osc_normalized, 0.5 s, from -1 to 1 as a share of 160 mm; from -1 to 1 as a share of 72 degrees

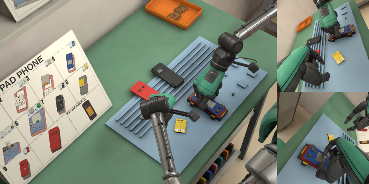R 364 15 28, 0 0 -100, 1 100 0, 13, tips 18 27 107, 18 66 107, 6 45 62, -11 43 56, -22 42 50. L 406 193 90, 0 0 -100, -42 91 0, 15, tips 16 -25 124, 15 -68 126, 6 -43 74, -10 -40 66, -21 -39 60. Base. Camera -29 835 1180, 41 -48 -78, -77 -64 -1

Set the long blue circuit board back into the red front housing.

[0.000, 0.005, 0.019, 0.000, 0.000, 0.000, 0.66, -0.001, -0.045, 0.016, -0.005, 0.053, 0.015, 0.000, 0.000, 0.000, 0.000, 0.000, 0.000, 0.000, 0.000, 0.000, 0.000, 0.000, 0.000, 0.000, 0.000, 0.000, 0.69, 0.000, 0.000, 0.000, 0.000, 0.000, 0.000, 0.000, 0.000, 0.000, 0.000, 0.000, 0.000, 0.000, 0.000, 0.000, 0.000, 0.000, 0.000]
